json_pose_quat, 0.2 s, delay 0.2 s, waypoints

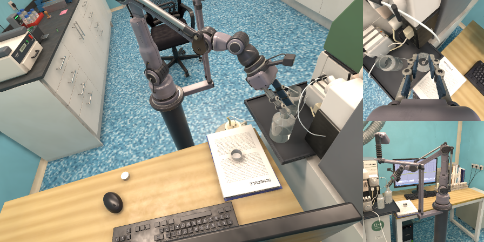R 339 367 1017, 47 44 -76, 69 -72 1, 25. Camera 711 71 1506, -66 -4 -75, 19 96 -22
{"arm": {"position": [0.339, 0.367, 1.017], "rotation": [0.122, -0.870, -0.354, -0.320], "gripper": 0.025}}

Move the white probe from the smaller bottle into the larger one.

{"arm": {"position": [0.320, 0.348, 1.046], "rotation": [0.121, -0.869, -0.354, -0.323], "gripper": 0.045}}
